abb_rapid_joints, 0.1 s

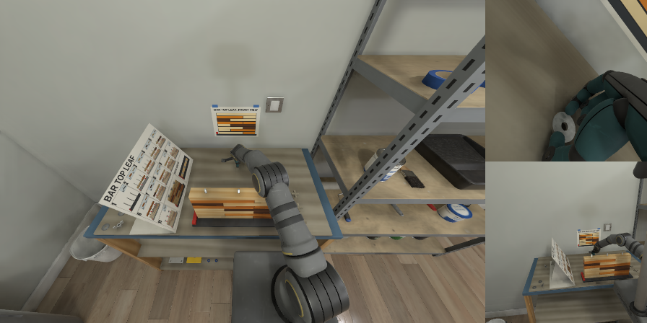R joints -19 65 1 59 -32 24 45, 662 189 11, 0 0 -100, 100 0 0, 14, tips 14 20 91, 14 57 92, 5 37 57. Torso joints 591. Base. Head 0 47. Camera 20 159 713, 68 0 -73, 0 -100 0
MoveAbsJ [-18.6,64.7,1.5,59.1,-32.0,24.1,44.7], vmax, fine, tool0;
g_MoveTo 14.2;
Set_thumb [13.7,19.9,90.9];
Set_index [14.2,56.7,92.0];
Set_middle [5.2,36.7,57.1];
Set_torso [591.0];
Set_base [0.0,0.0,0.0];
Set_head [0.0,46.9];

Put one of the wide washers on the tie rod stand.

MoveAbsJ [-18.5,63.8,1.7,59.6,-31.9,24.5,44.5], vmax, fine, tool0;
g_MoveTo 0.0;
Set_thumb [13.7,22.0,90.3];
Set_index [14.4,52.3,90.6];
Set_middle [5.2,36.7,57.4];
Set_base [0.0,-0.2,0.0];
